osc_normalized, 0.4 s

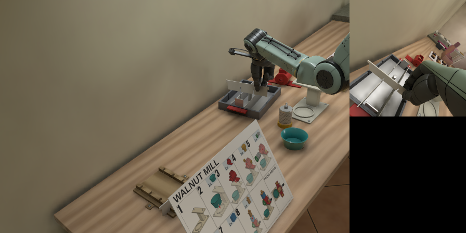R 613 -267 951, -1 10 -99, 14 -98 -10, 0, tips 19 47 149, 27 63 148, 6 62 146, -13 49 80. Base. Camera -20 924 1692, 58 -61 -54, -76 -64 -9

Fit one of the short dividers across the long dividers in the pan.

[0.001, -0.001, -0.126, -0.007, 0.003, -0.005, 1.00, 0.000, 0.000, 0.000, 0.000, 0.000, 0.000, 0.000, 0.000, 0.000, 0.000, 0.000, 0.000, 0.000, 0.000, 0.000]
